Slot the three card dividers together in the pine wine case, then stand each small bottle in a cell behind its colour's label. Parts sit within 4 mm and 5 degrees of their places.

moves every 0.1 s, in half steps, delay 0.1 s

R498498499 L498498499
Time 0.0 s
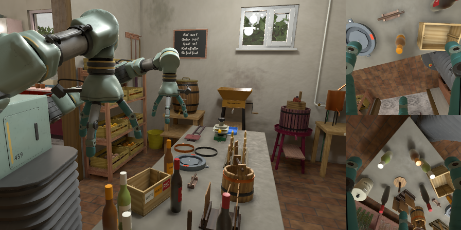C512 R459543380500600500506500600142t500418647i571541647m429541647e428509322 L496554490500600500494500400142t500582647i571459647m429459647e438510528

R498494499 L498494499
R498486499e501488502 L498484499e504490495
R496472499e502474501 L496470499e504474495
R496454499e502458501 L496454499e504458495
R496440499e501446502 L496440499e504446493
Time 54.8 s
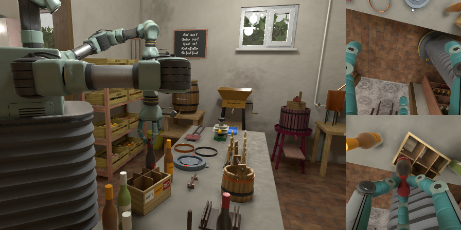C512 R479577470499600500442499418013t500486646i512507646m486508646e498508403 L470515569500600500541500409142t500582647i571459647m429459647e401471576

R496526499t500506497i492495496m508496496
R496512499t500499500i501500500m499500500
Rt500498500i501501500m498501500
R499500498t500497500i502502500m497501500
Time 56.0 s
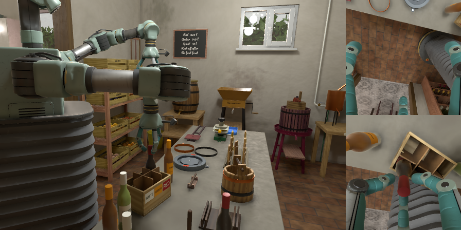C512 R479583470499600500442500418033t500476646i521512646m479512646e498512403 L470515569500600500541500409142t500582647i571459647m429459647e401471576

R504442507
R518444524
R536452546500498500500
R554466570
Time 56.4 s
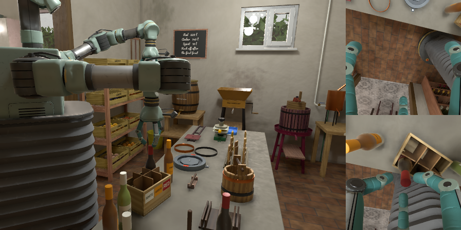C512 R480575471499600500442500418040t500472646i524514647m476514646e498506404 L470515569500600500541500409142t500582647i571459647m429459647e401471576

R566478586501496498500
R569490591
R566500586
R551510567501498498500
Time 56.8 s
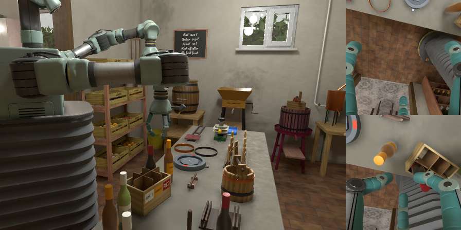C512 R489571484499600500444499417041t500472646i524514647m475514646e497503415 L470515569500600500541500409142t500582647i571459647m429459647e401471576

R534518546
R518514524
R508508509
hold
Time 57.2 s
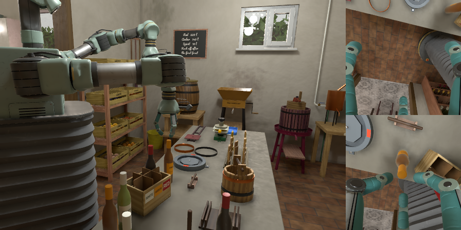C512 R496573494500600500444500417041t500472646i524514647m475514646e496504423 L470515569500600500541500409142t500582647i571459647m429459647e401471576

hold
hold
R499510498t500503500i497498500m503498500
R499522498t500504500i496498500m504498500
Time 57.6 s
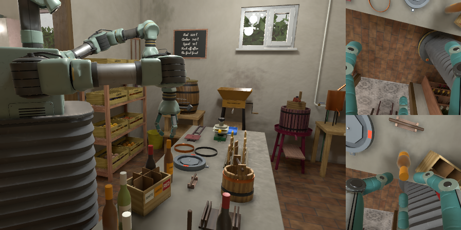C512 R496574494500600500444500417040t500472646i524514647m475514646e496505424 L470515569500600500541500409142t500582647i571459647m429459647e401471576

R499538498t500504500
R499548498t500504499i494496498m505497498
R499548496t500502500i498498500m502499500
R499542496t500503501i497498501m503498501
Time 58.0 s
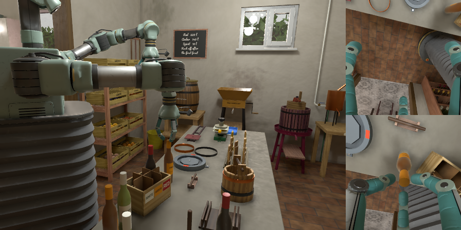C512 R496580494500600500444500417029t500477646i519511646m480511645e496508424 L470515569500600500541500409142t500582647i571459647m429459647e401471576

R499526498t500503501i497499501
Rt500504500i496498500m503498500
Rt500505500i495497500m505497500
Rt500505500i495497500
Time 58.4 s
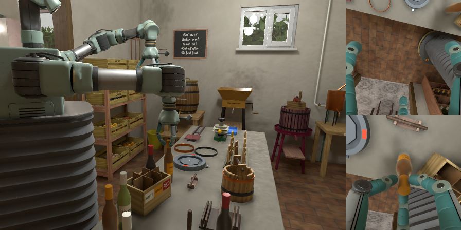C512 R496585494500600500444500417022t500481646i516509647m483510647e496512425 L470515569500600500541500409142t500582647i571459647m429459647e401471576

Rt500505500i501500500m504497500
Rt500502499i497498498m503498498
Rt500510495i485491491m514492492
Rt500517490i476486484m522487485
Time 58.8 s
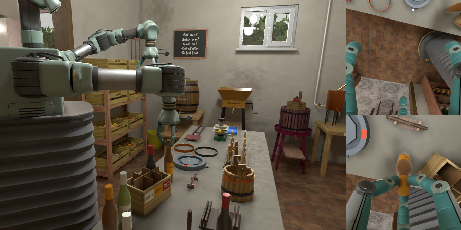C512 R496585494500600500444500417017t500484647i514508647m486508647e496512425 L470515569500600500541500409142t500582647i571459647m429459647e401471576

Ri477487486
Rm521489487
Ri479488487
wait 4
R499476498
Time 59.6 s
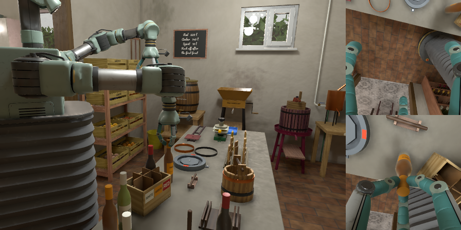C512 R496585494500600500444500417014t500485646i513507646m487508646e496512425 L470515569500600500541500409142t500582647i571459647m429459647e401471576

R499454496500498500500
R495418494500490500500t500517491i477487485m522488486
R490388493500482500500t500519489i474486482m525486483
R478366489500474500500t500521487i472484479m527485480
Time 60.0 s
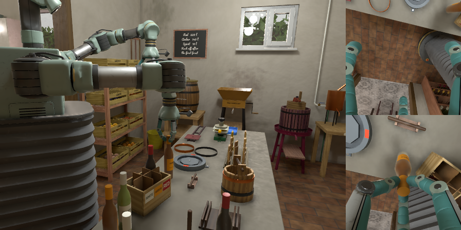C512 R496578494500600500447500415014t500485646i513507646m487508646e496508424 L470515569500600500541500409142t500582647i571459647m429459647e401471576

R465360485500470500500t500522487i471484478m528484479
R442366477500468500500
R422380466500468500500
R400406458500470500500
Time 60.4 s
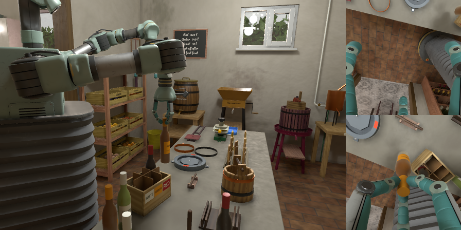C512 R490557492501600500461500408013t500486646i512507646m487508646e495494422 L470515569500600500541500409142t500582647i571459647m429459647e401471576

R384432449500470500500
R372456441500468500500
R372470433499468502500
R385476424499470502500
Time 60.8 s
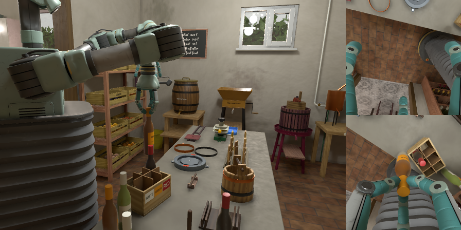C512 R472547484501600500477501403013t500486646i512507646m487508646e494485417 L470515569500600500541500409142t500582647i571459647m429459647e401471576

R408478416499474502500
R455480412500476500500
R503484411500476500500
R545496418500476500500
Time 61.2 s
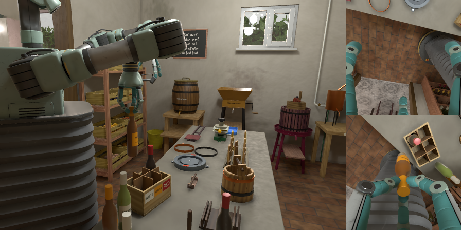C512 R460544471501600500492501400013t500486646i512507646m487508646e494482412 L470515569500600500541500409142t500582647i571459647m429459647e401471576

R565512428499476502500
R558530446498480499500
R539538468498484499500
R517530484
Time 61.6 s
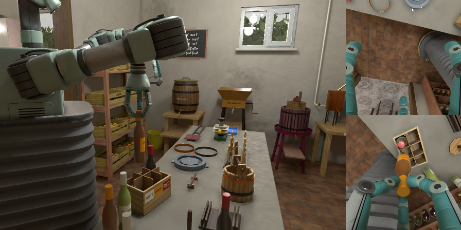C512 R469547461500600500505500400013t500486646i512507646m487508646e494484396 L470515569500600500541500409142t500582647i571459647m429459647e401471576

R504516493500494500500
hold
hold
hold
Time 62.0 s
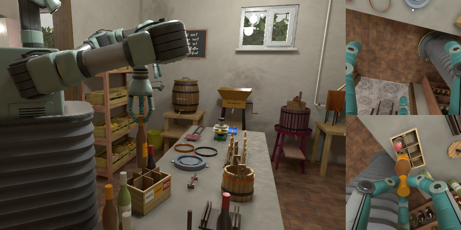C512 R470550460500600500508500400013t500486646i512507646m487508646e495486394 L470515569500600500541500409142t500582647i571459647m429459647e401471576

hold
hold
hold
R498496501
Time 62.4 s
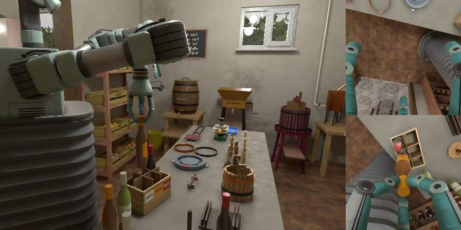C512 R471550459500600500508500400013t500486646i512507646m487508646e495486394 L470515569500600500541500409142t500582647i571459647m429459647e401471576

Rm529485479
hold
hold
hold
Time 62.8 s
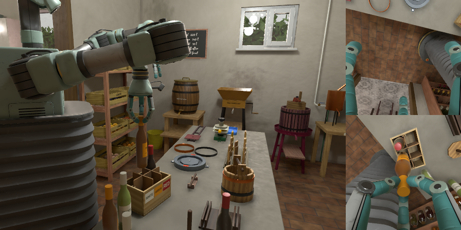C512 R470550460500600500508500400013t500486646i512507646m487508646e495486394 L470515569500600500541500409142t500582647i571459647m429459647e401471576

R499500498498500499500
R499506498
R499516498
R499522498498500499500
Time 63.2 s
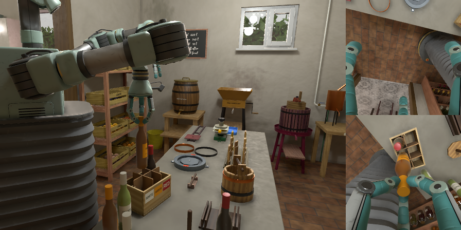C512 R471551460500600499508499400013t500486646i512507646m487508646e495487394 L470515569500600500541500409142t500582647i571459647m429459647e401471576

R499532498
R499540498
R498558499
R498576499
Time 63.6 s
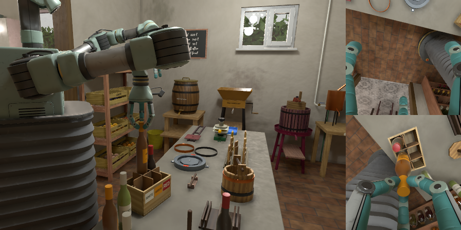C512 R471557460501600498508498400013t500486646i512507646m487508646e496490395 L470515569500600500541500409142t500582647i571459647m429459647e401471576

R497594497
R497602497
R497594497
R496578499
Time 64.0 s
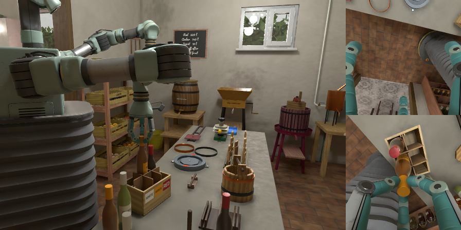C512 R471572460500600498508498400013t500486646i512507646m487508646e497499397 L470515569500600500541500409142t500582647i571459647m429459647e401471576

R496556499
R496542499t500516491i477488485m523488485
R499524498t500506497i491496496m508496496
R499512498t500499500i501500500m499500500
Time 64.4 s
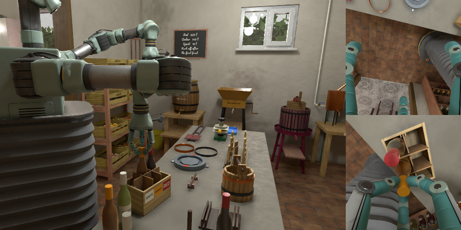C512 R471582460500600498508498400014t500486646i513507646m487508646e498507398 L470515569500600500541500409142t500582647i571459647m429459647e401471576

Rt500498500i502501500m498501500
Rt500497500i502501500m498501500
Rt500496500i503502500m497502500
Rt500493500i507504500m494504500
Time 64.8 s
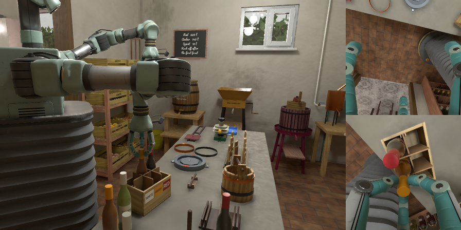C512 R471583460501600499508498400020t500482646i515509647m484509646e498508398 L470515569500600500541500409142t500582647i571459647m429459647e401471576

Rm495503500
hold
R499494498t500499501
R499480498t500499501
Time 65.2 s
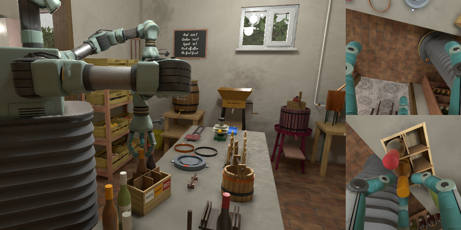C512 R471583460501600498508498400032t500476646i521512647m479512646e498508398 L470515569500600500541500409142t500582647i571459647m429459647e401471576

R499460498t500496500i503502500m497502500
R505440491t500496500
R515426479
R537430453
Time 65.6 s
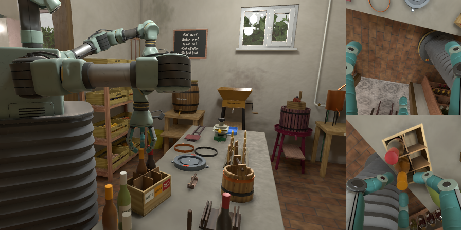C512 R471577459501600499508498400039t500472646i524514647m477514646e498505397 L470515569500600500541500409142t500582647i571459647m429459647e401471576

R558442425m499500500
R577460404
R587474390502498501500
R592486386
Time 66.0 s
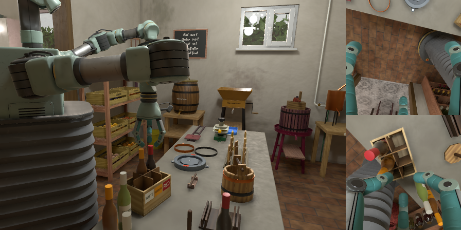C512 R481569448501600499508499400040t500472647i524514647m476514646e495498384 L470515569500600500541500409142t500582647i571459647m429459647e401471576

R595494384
R594498386
R594500386
R594500386
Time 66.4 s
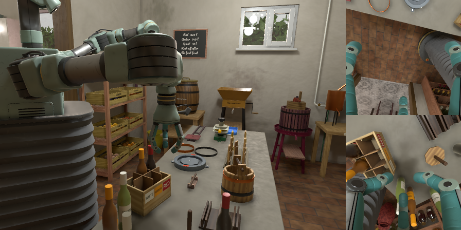C512 R497568430500600500509500400040t500472647i524514647m476514646e488497363 L470515569500600500541500409142t500582647i571459647m429459647e401471576

R593502384498498499500
R593502384
R593502384500498500500
R594502386
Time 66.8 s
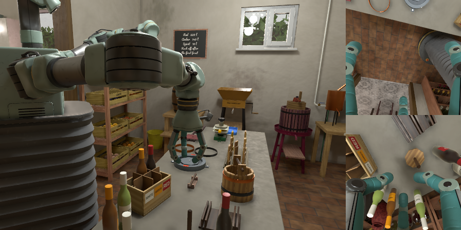C512 R512569412500600500510500400040t500472647i524514647m476514646e481499351 L470515569500600500541500409142t500582647i571459647m429459647e401471576

R592502386
R591506389
R585510398499498498500
R566520419
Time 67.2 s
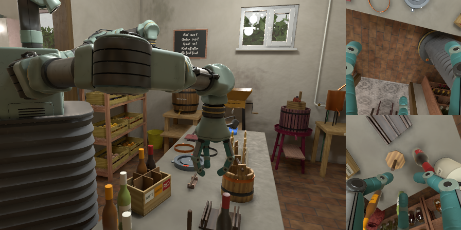C512 R528570394499600500510500400040t500472647i524514647m476514646e477500346 L470515569500600500541500409142t500582647i571459647m429459647e401471576

R544526444
R522522469
hold
hold
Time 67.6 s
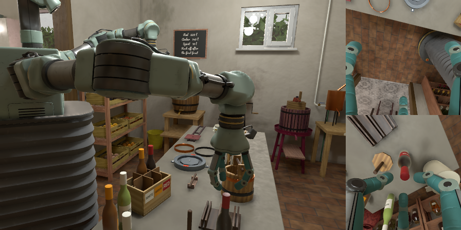C512 R535574385500600500511500401040t500472647i524514647m476514646e477502346 L470515569500600500541500409142t500582647i571459647m429459647e401471576

R498498499
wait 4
R497496503
hold
hold
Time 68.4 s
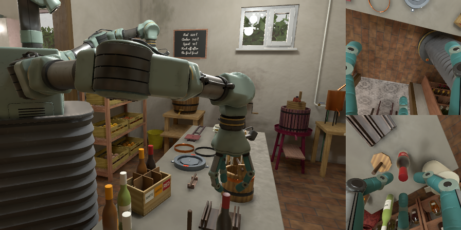C512 R536574385500600500511500401040t500472647i524514647m476514646e477502346 L470515569500600500541500409142t500582647i571459647m429459647e401471576

hold
hold
R496508501t500501500i499499500m501499500
R496520501t500507498i491495497m508495497
R496536501t500503500i497498500m503499500
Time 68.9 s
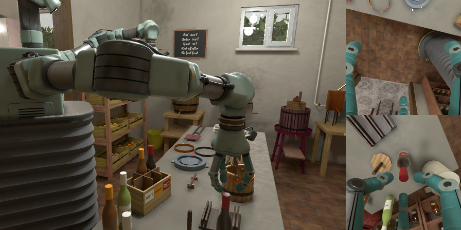C512 R536575385500600500511500401039t500473647i524514647m476514646e478502346 L470515569500600500541500409142t500582647i571459647m429459647e401471576

R498546499t500504499i495497499m505497499
R498548499t500510496i488493494m512493494
R498542501t500503501i497498501m502499501
R498526501t500501502i500500502m500500502
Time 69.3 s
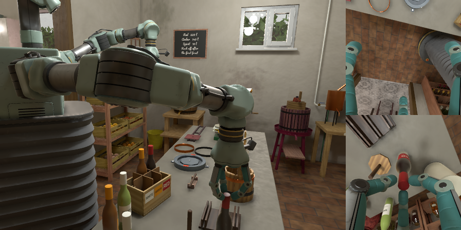C512 R536582385500600500511500401018t500482644i514508643m486508643e478505347 L470515569500600500541500409142t500582647i571459647m429459647e401471576

R496514501t500497502i503502502m497502502
Rt500510496i487493494m513493494
Rt500520490i476486485m524486485
Rt500522488i473485481m527485482
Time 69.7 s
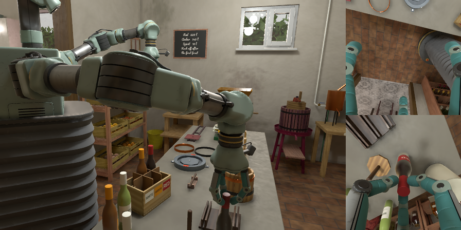C512 R536585385500600500511500401015t500484645i513507644m486507644e479507347 L470515569500600500541500409142t500582647i571459647m429459647e401471576

Rt500515492i479489486m522488486
Rt500515492i478489486
Rt500516491i478489485m522488485
Ri477489485m523488485
hold
R498492501t500517490i476488483m524487483
R498480501t500518490m525487483
R496462505i475487482
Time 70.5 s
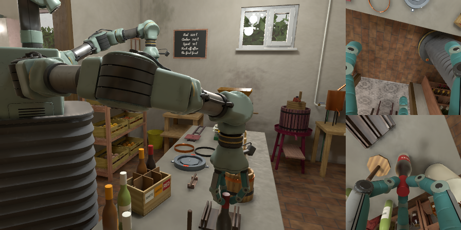C512 R536585385500600500511500401014t500485644i513506644m486507644e478507347 L470515569500600500541500409142t500582647i571459647m429459647e401471576

R489442522
R478430546e509468513
R467430576e513464520
R457432602 L495498503
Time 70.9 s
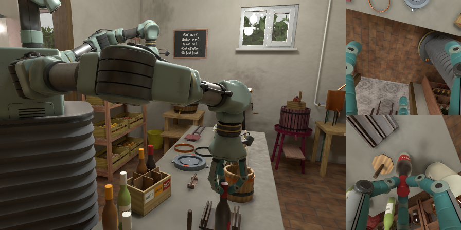C512 R534577389500600500511500401013t500485644i513506644m486507644e478504347 L470515569500600500541500409142t500582647i571459647m429459647e401471576

R451440617500502500500
R448444624
R446448626
R444448625
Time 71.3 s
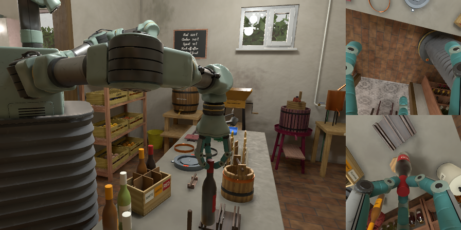C512 R527569407500600500510500401013t500485644i513506644m486507644e481499352 L470515569500600500541500409142t500582647i571459647m429459647e401471576

R440448624
R438448623
R436450623500502500500
R433450620i475488482m526487482
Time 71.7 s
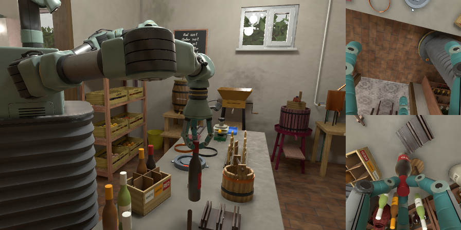C512 R518561427500600500510500400013t500485644i513506644m486507644e487495362 L470515569500600500541500409142t500582647i571459647m429459647e401470576

R430450617
R425448613
R417448609
R411450601502502501500e517468591
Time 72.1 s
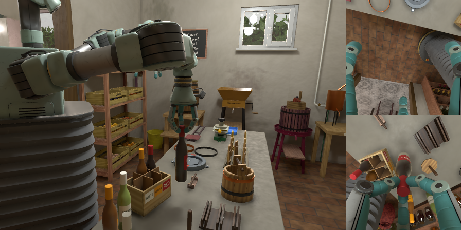C512 R507554446501600499509499400013t500485644i513506644m487507644e491490375 L470515569500600500541500409142t500582647i571459647m429459647e401470576

R411456590e512470585
R416466573
R433488551
R453506532
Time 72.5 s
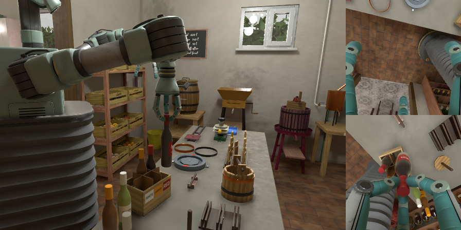C512 R493548460501600500508500400013t500486644i513506644m487507644e494485388 L470515569500600500541500409142t500582647i571459647m429459647e401471576

R475512515
hold
Ri474489482
hold
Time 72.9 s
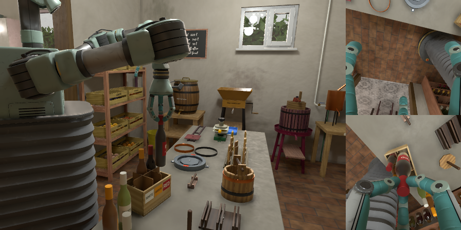C512 R489550463500600500508500400013t500486644i513506644m487507644e494486393 L470515569500600500541500409142t500582647i571459647m429459647e401471576

hold
hold
hold
R499496498
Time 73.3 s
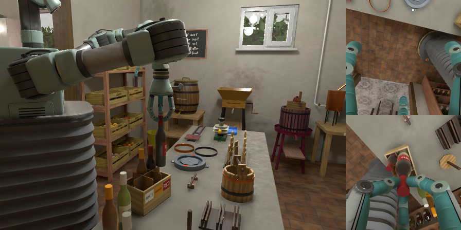C512 R489550463500600500508500400013t500486644i512507644m486508644e494486393 L470515569500600500541500409142t500582647i571459647m429459647e401471576

R499496496
hold
R497496495
R497496497
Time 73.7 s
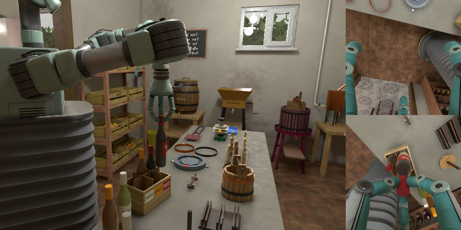C512 R489550463500600500508500400013t500486644i512507644m486508644e494486392 L470515569500600500541500409142t500582647i571459647m429459647e401471576

hold
hold
R498508499
R499520498499500502500
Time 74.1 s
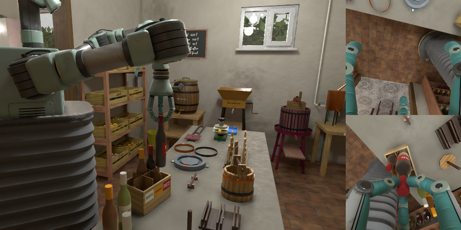C512 R489550463500600500508500400013t500486644i512507644m486508644e494486392 L470515569500600500541500409142t500582647i571459647m429459647e401471576

R499532498
R499540498
R499556498
R498572499
